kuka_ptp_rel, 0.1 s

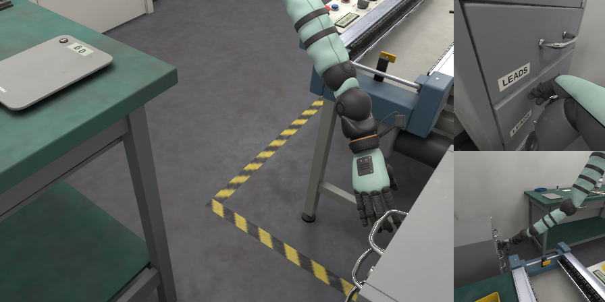R joints -72 17 43 10 -13 55, 200 546 86, -21 52 -83, 93 37 0, 96, tips 15 -12 123, 26 105 124, 5 106 125, -16 106 122, -40 102 103. Torso joints 284. Base. Camera 897 645 802, -57 -47 -67, -63 78 -1

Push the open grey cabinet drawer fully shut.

PTP_REL {A1 -0.26, A2 1.19, A3 -1.65, A4 0.16, A5 0.49, A6 0.25}
SET_index({index_x 0.0, index_y 1.7, index_z 0.3})
